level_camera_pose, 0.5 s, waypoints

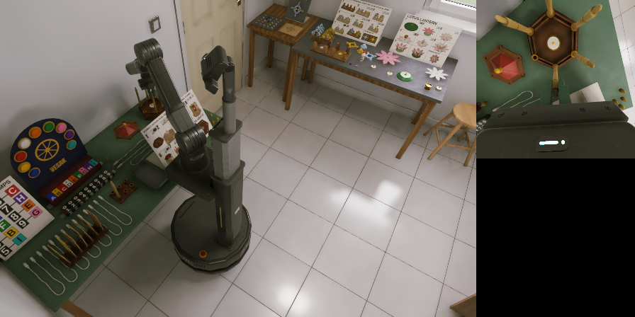R -513 1270 1508, 0 100 0, 86 0 51, 11. Base. Camera 1469, 1 78 62, 100 -1 0
R372818627500600500586500551011 B500500500

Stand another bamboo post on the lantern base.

R372823627500600500586500551000
